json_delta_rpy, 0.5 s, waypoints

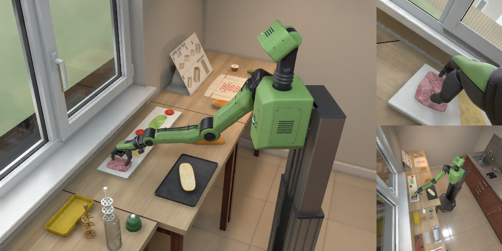R 684 -328 37, 27 -1 -96, 90 -36 26, 35, tips 15 12 124, 15 81 125, 6 44 74, -10 40 66. Base. Camera 471 1254 1281, -6 -83 -55, -100 6 2

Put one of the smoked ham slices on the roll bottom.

{"arm": {"position": {"x": -36.4, "y": 16.4, "z": 1.3}, "rotation": {"roll": 0.6, "pitch": -0.3, "yaw": 0.6}, "thumb": {"thumb_x": 0.5, "thumb_y": -0.4, "thumb_z": 0.1}, "index": {"index_x": 0.1, "index_y": -0.7, "index_z": 0.2}, "middle": {"middle_x": 0.0, "middle_y": 0.0, "middle_z": -0.6}, "ring": {"ring_x": 0.0, "ring_y": 0.0, "ring_z": 0.2}}}
